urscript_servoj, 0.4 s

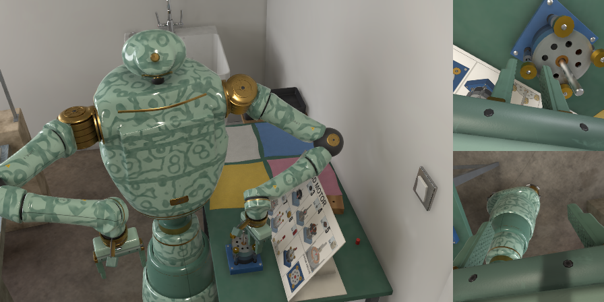R joints 98 53 -107 127 -122 93 -134, 354 -208 275, 0 1 -100, 1 -100 -1, 98. L joints 55 53 -96 126 76 -89 26, 276 206 105, 0 -2 -100, -98 -20 1, 31. Torso joints 453. Base. Camera 1215 -180 1335, -74 23 -63, 32 95 -2
servoj([1.7095, 0.9172, -1.8597, 2.2083, -2.1354, 1.6214, -2.3463]) # right
rq_move(29) # right
servoj([0.9684, 0.9288, -1.6780, 2.1909, 1.3329, -1.5507, 0.4590]) # left
rq_move(184) # left
set_torso([0.453])
set_base([0.000, 0.000, 0.0000])

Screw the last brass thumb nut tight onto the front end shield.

servoj([0.9703, 0.9287, -1.6781, 2.1904, 1.3346, -1.5504, 0.4548]) # left
rq_move(200) # left
set_base([0.000, 0.000, 0.0001])
